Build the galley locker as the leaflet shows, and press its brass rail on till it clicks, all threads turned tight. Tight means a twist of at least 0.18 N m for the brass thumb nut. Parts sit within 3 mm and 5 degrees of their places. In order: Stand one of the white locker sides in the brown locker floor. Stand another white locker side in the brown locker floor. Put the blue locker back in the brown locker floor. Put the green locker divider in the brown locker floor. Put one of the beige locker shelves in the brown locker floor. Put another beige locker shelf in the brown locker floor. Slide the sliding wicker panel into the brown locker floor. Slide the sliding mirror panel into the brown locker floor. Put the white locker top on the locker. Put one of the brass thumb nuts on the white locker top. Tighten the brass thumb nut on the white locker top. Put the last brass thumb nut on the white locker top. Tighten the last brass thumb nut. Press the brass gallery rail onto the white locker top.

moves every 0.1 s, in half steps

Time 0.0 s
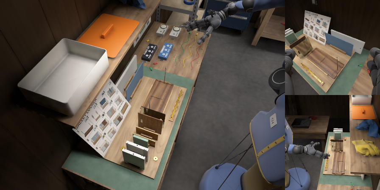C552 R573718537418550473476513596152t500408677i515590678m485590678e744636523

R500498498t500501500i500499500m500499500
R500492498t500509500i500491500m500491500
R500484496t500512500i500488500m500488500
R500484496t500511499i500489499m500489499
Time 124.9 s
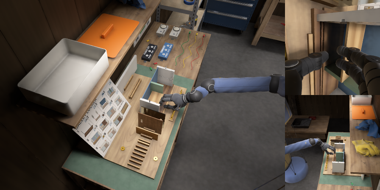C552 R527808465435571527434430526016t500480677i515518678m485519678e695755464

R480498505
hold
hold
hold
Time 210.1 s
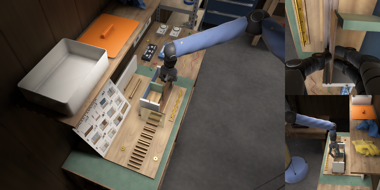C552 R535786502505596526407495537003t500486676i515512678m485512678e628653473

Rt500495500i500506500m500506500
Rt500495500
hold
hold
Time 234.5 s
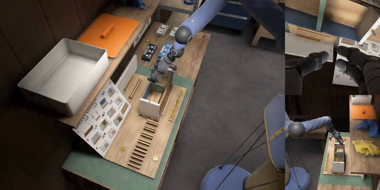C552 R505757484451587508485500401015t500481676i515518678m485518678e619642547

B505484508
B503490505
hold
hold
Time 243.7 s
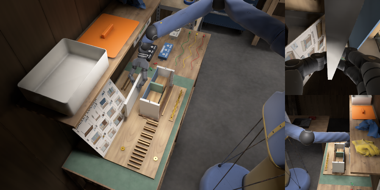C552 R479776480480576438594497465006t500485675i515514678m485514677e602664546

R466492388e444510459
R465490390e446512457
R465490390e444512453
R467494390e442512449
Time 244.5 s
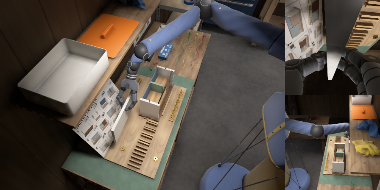C552 R463775434480576438594497466006t500485675i515514678m485514677e579667526

R480494389e451512439
R498498388e458512450
R518500389e470514460
R547508400e485520483
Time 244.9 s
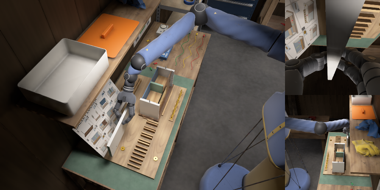C552 R461776411480576439594497465006t500485675i515514678m485514677e570669516

R570512415e498520500
R589514434e509520516
R601516447e517518523
R606518453e519518525
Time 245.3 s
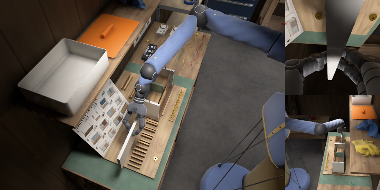C552 R478780397479576439594498465006t500485675i515514678m485514677e572672518

R604520459e521522525
R596522461
R588530468
R563538477e506530506
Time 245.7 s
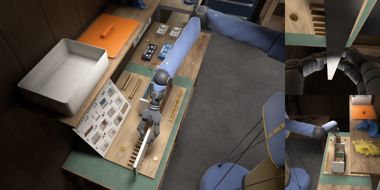C552 R498785389479576439594498465006t500485675i515514678m485514677e576677522

R543548488e504532502
R520546495e502530500
R508534500t500522489i500478490m500479490
R504520500
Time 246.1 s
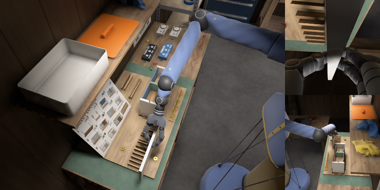C552 R503795387479576439594497465006t500485675i515514678m485514677e576683522

hold
R504496498
hold
R502496498
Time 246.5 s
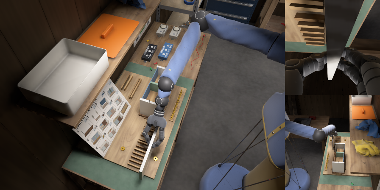C552 R504796388479576438594497465006t500485675i515513678m485514677e576683522

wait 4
R502496498
hold
hold
hold
R502498498498502500500
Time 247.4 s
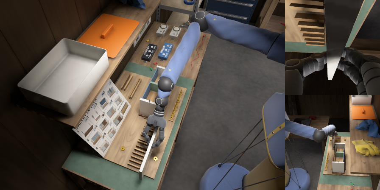C552 R503796388479576438594497465006t500485675i515513678m485514677e576683522

R502500498496506498500
R502500498
R502500498
R502500498
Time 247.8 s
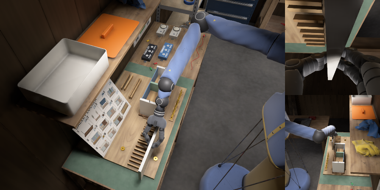C552 R503798388479575438593496463006t500485675i515513678m485514677e577685523

R502500498
R498498500500500496500
R492496502498500492500
R480498507493500484500
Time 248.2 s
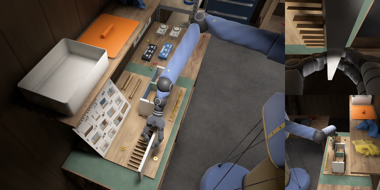C552 R502798388482575437593491463006t500485675i515513678m485514677e576685522

R467498510489500473500
R461502514488500467500
R459504514488500465500
R461508514486500463500e470522458
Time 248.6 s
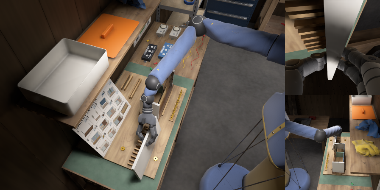C552 R494799391499571430587466465006t500485675i515513678m485514677e573688518

R463510514486500465500
R465512514488500467500
R467514512490500469500
R472514509490500469500
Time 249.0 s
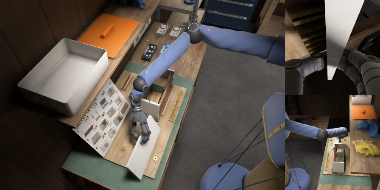C552 R487802394515562423577443469006t500485675i515513678m485514677e567693508

R476514507491500474500
R486508503495500486500
R496500500498500496500
hold
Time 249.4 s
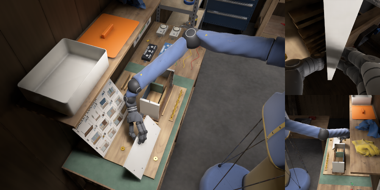C552 R485803395521557421570435472006t500485675i515513678m485514677e563697502

hold
R500500498t500516493i500483493m500484493
R498500500t500506498i500494498m500494498
R498502500t500499500i500501500m500501500
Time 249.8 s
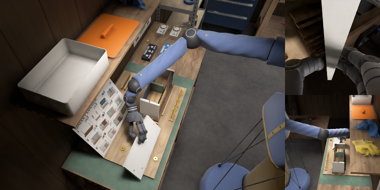C552 R484804395521557421571435472008t500484676i515514678m485514677e563697501

R498502500t500498500i500502500m500502500
R498504498500500500500t500498499i500503499m500504500
R498504498t500497499i500504499m500505500
R498506498t500488500i500513500m500512500
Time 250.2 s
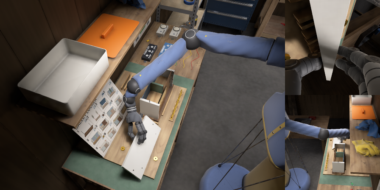C552 R483805396521557421571435472018t500478676i515518678m485519677e562698500

R496506500t500478500i500519500m500518500
R494510500t500478500m500515501
R492514502t500484499i500509500
R490518501t500492499m500504500
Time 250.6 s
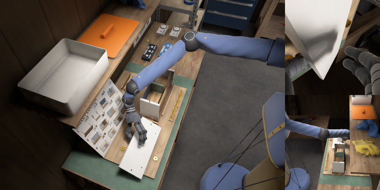C552 R481808397521557421570435472060t500453676i515535678m485535678e561699498

R490518503t500497500m500502500
R494518502t500502501
R494520502t500505501
R494520500t500507501
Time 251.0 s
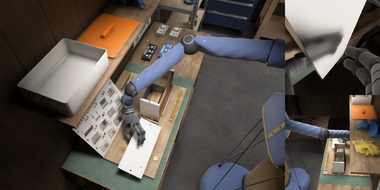C552 R479813398521557421570435472061t500453676i515536678m485536678e560702494

R494516500t500508500
R494514500t500507500
R494512500t500507500
R494512500
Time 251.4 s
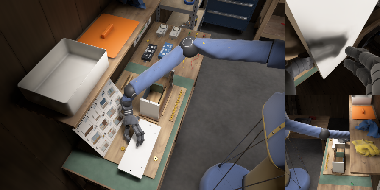C552 R478817398521557421570435472054t500460677i515536678m485536678e559704491

R494510502t500505500
R494510504
R492506504
R488502503
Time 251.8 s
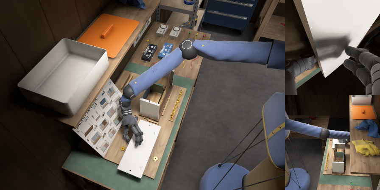C552 R476819399521557421570435472051t500462677i515536678m485536678e558706488

R486498503t500501499
R484494503
R484494505t500499499
R484494505t500499500
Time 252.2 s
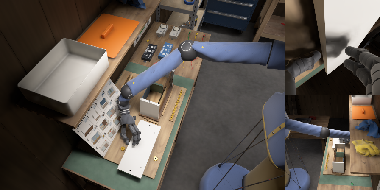C552 R472819401521557421571435472051t500463676i515536678m485536678e557706485

R488492503
R494492502
hold
hold
hold
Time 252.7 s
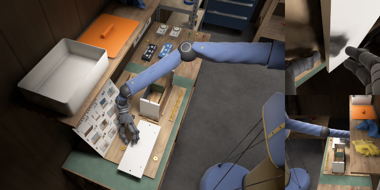C552 R470818401521557421571435472051t500462676i515536678m485536678e556705483

R498480498502500502500t500491500i500509500m500509500
R496464498504500504500t500483500i500518500m500517500
R498456500508498504500t500476500i500524500m500524500
R504462498510498506500t500475500i500526500m500526500
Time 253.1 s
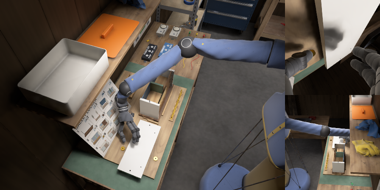C552 R469812401520561423572438470092t500442677i515556678m485556679e556700486

R508474496510498506500t500474500i500525500m500526500
R512486497512498509500t500473500i500521500m500526499
R516492493512496509500t500482501i500522499m500521499
R514492493512496509500t500489500
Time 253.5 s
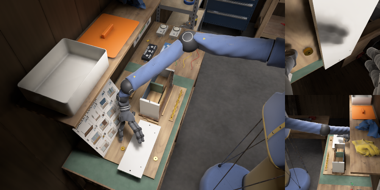C552 R471809401517567428577445467152t500412677i515587678m485588678e556694490

R514494495512496507500
R516494495512498509500t500497499
R514492493512498509500
R516492495512498509500
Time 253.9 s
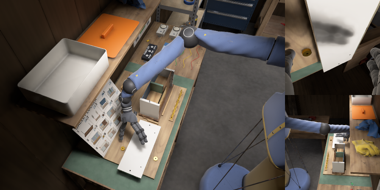C552 R474809400515574434580452464152t500408676i515591678m485590678e557689493

R516494493512496509500
R516494493512496509500
R514494493512496509500e494472494
R514494495512498507500e494476494
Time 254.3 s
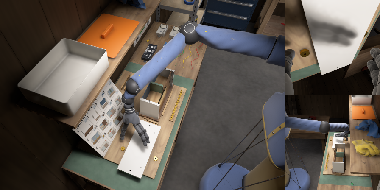C552 R477808400511580441584460463152t500408676i515591678m485590678e557683494

R514494493512498507500e498480494
R516494493512498509500
R516494493514496509500
R516494495514496509500
